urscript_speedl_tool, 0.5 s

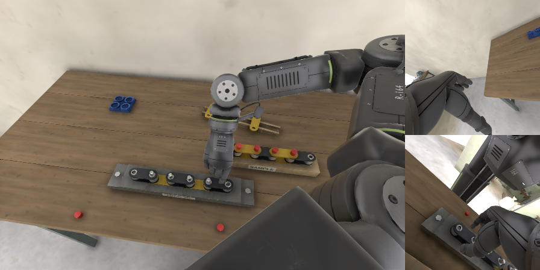R 51 441 236, 0 100 0, -15 0 -99, 25, tips 13 14 105, 12 65 106, 5 37 60, -8 34 53, -18 33 47. L -566 223 62, 0 100 0, 54 0 -84, 81, tips 13 10 103, 18 -89 104, 3 -90 105, -11 -90 102, -24 -88 86. Base. Head -33 51. Camera 525, 0 78 62, 100 0 0

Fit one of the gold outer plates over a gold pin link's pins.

speedl(in_tool([0.050, -0.146, -0.033, -0.01, 0.00, 1.07]), a=5) # right
rq_move(177) # right
set_thumb([0.000, 0.000, 0.000]) # right
set_index([0.000, 0.000, 0.000]) # right
set_middle([0.000, -0.001, 0.002]) # right
set_ring([0.000, 0.000, 0.002]) # right
set_little([0.002, -0.001, 0.003]) # right
speedl(in_tool([0.001, 0.000, 0.000, 0.00, 0.00, 0.00]), a=5) # left
rq_move(0) # left
set_thumb([0.000, 0.000, 0.000]) # left
set_index([0.000, 0.000, 0.000]) # left
set_middle([0.000, 0.000, 0.000]) # left
set_ring([0.000, 0.000, 0.000]) # left
set_little([0.000, 0.000, 0.000]) # left
set_base([0.000, 0.000, 0.000])
set_head([0.00, 0.00])
